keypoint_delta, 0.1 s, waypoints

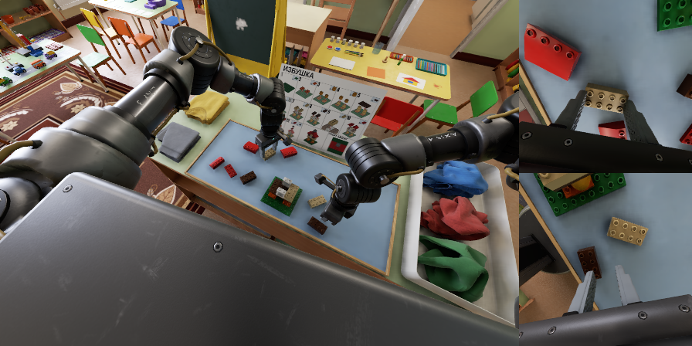R 228 580 171, 0 100 0, 62 0 78, 31. L 38 626 467, 0 100 0, -80 0 -60, 57. Base. Camera 669, 0 87 49, 100 0 0

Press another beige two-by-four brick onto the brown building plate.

R500500501 L500492499508499505492499494 B500500500
